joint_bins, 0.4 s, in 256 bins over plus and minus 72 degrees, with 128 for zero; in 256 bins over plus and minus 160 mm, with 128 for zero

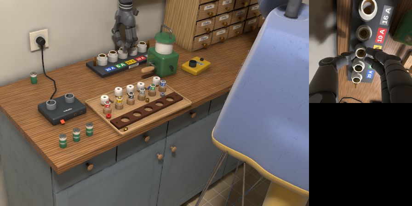R joints 118 29 -125 100 -65 20 -12, 799 -168 946, 1 1 -100, -99 17 -1, 26, tips 0 -26 177, 15 23 178, -15 23 178. Torso joints 629. Camera -201 1221 1817, 41 -71 -57, -83 -55 9

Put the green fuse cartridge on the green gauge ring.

129 128 129 129 127 129 129 47 128 128 127 128 128 128 128 128 128 128
